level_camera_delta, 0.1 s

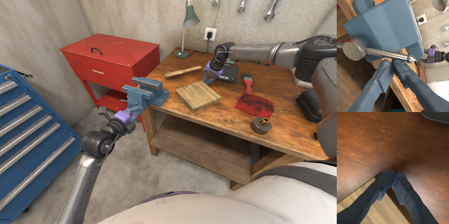R 225 445 643, -15 96 25, 88 25 -40, 0. L -124 394 369, 40 24 89, 25 -96 15, 0. Camera 477, 0 74 67, 100 0 0

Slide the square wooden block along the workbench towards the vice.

R479501489500500500500 L500500500
